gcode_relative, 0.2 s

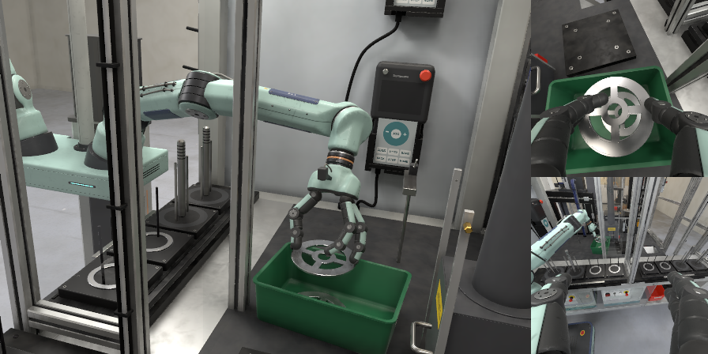R 507 -16 492, 13 86 -49, 99 -16 -1, 152, tips 0 -92 177, 15 90 178, -15 90 178. L 413 895 118, 53 -6 -85, -21 -98 -5, 81, tips 0 53 177, 15 -27 175, -15 -74 177. Camera 1322 1021 596, -91 -25 -34, -29 96 5

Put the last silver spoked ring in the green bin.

T2 G91 G1 X0.6 Y0.4 Z-11.3 A-0.1 B-0.1 C5.4 S66.0
